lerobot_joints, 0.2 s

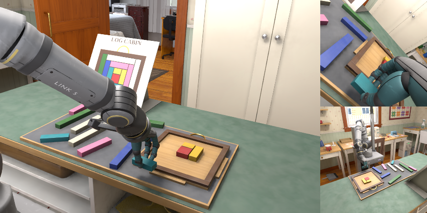R joints -33 -13 -73 135 29 21 -64, 348 -180 69, 2 -1 -100, 100 -6 2, 20, tips 13 23 105, 18 55 105, 3 55 105. Torso joints 486. Base. Camera -163 -468 466, 82 41 -39, 45 -89 4
{"j1.pos": -32.9, "j2.pos": -12.8, "j3.pos": -72.8, "j4.pos": 135.3, "j5.pos": 28.8, "j6.pos": 21.4, "j7.pos": -64.1, "grip.pos": 25, "thumb_x.pos": 12.8, "thumb_y.pos": 22.6, "thumb_z.pos": 104.6, "index_x.pos": 18.2, "index_y.pos": 55.1, "index_z.pos": 105.0, "middle_x.pos": 3.1, "middle_y.pos": 55.1, "middle_z.pos": 105.0, "t1.pos": 485.7, "forward.pos": 0.0, "left.pos": 0.0, "turn_left.pos": 0.0}

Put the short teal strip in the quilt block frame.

{"j1.pos": -61.0, "j2.pos": -18.3, "j3.pos": -101.4, "j4.pos": 126.5, "j5.pos": 29.1, "j6.pos": 20.6, "j7.pos": -69.4, "grip.pos": 6, "thumb_x.pos": 13.1, "thumb_y.pos": 28.5, "thumb_z.pos": 102.6, "index_x.pos": 18.0, "index_y.pos": 51.5, "index_z.pos": 103.9, "middle_x.pos": 3.2, "middle_y.pos": 53.0, "middle_z.pos": 104.2, "t1.pos": 486.0, "forward.pos": 0.1, "left.pos": 0.0, "turn_left.pos": 0.0}
